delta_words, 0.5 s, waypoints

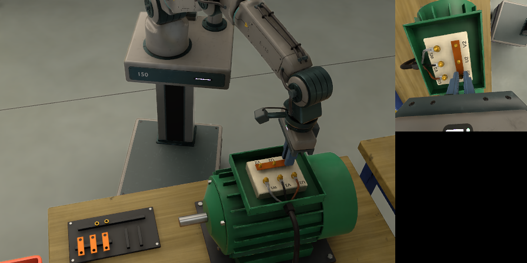R 234 838 687, -2 100 0, -16 -1 99, 10. Camera 1128, 2 74 67, 100 -3 0

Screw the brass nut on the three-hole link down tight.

R right 1 tipnear 2 cw 63 close 10
